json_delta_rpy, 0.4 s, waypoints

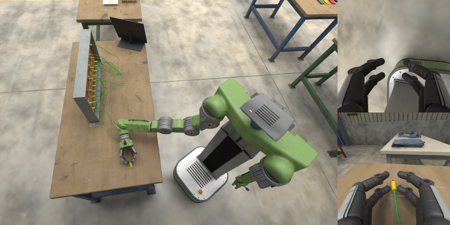R 553 -348 880, 35 88 -30, 93 -37 0, 17, tips 18 -17 145, 18 16 145, -18 14 145, -18 -16 145. L -147 274 412, -27 11 -96, 96 1 -27, 40, tips 18 28 147, 18 -28 147, -18 -28 147, -18 28 147. Base. Camera 621 -3 2112, -36 -34 -87, -78 62 8

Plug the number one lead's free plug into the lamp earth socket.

{"right": {"position": {"x": 0.3, "y": 0.1, "z": -14.0}, "rotation": {"roll": -0.2, "pitch": 0.0, "yaw": -0.1}, "grip": 0.17, "thumb": {"thumb_x": 0.0, "thumb_y": -1.8, "thumb_z": 1.2}, "index": {"index_x": 0.0, "index_y": 3.1, "index_z": 1.2}, "middle": {"middle_x": 0.0, "middle_y": 5.4, "middle_z": 1.8}, "ring": {"ring_x": 0.0, "ring_y": -3.0, "ring_z": 1.8}}, "left": {"position": {"x": -0.3, "y": -0.2, "z": 0.0}, "rotation": {"roll": 0.0, "pitch": -0.2, "yaw": 0.2}, "thumb": {"thumb_x": 0.0, "thumb_y": 0.2, "thumb_z": 0.0}, "index": {"index_x": 0.0, "index_y": -0.4, "index_z": -0.4}, "middle": {"middle_x": 0.0, "middle_y": -0.4, "middle_z": -0.4}, "ring": {"ring_x": 0.0, "ring_y": 0.5, "ring_z": -0.4}}, "base": {"forward": 0.4, "left": -0.3, "turn_left": 0.1}}
